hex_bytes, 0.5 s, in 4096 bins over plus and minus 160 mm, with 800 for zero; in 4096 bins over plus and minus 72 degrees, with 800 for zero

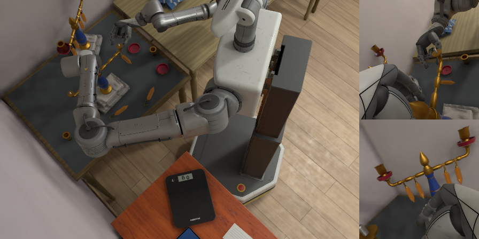R -388 1509 999, -41 54 -74, -88 0 48, 16, tips 15 28 134, 16 73 136, 7 47 80, -11 43 71. L -460 1441 832, 0 100 -2, -2 -2 -100, 39, tips 14 -23 134, 25 -78 135, 6 -78 135, -11 -79 131. Base. Camera 1702, -6 92 38, 100 7 0

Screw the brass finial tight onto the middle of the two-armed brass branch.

7FD805801800800800D938008008008008008008008008008008008008167EE80180280624AA0C800800800800800800800800800800800800800800800
